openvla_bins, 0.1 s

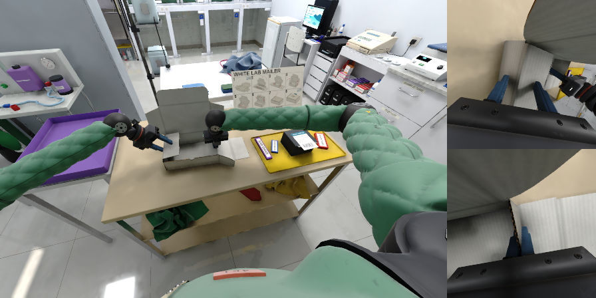R -41 -18 844, -5 47 88, 98 -16 14, 3. L -267 -16 752, 55 34 76, 79 -52 -34, 52. Base. Head -14 47. Camera 1445, 0 -68 -74

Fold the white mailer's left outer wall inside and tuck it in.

128 128 128 128 128 128 9 129 131 131 132 115 134 110 128 128 128 128 128
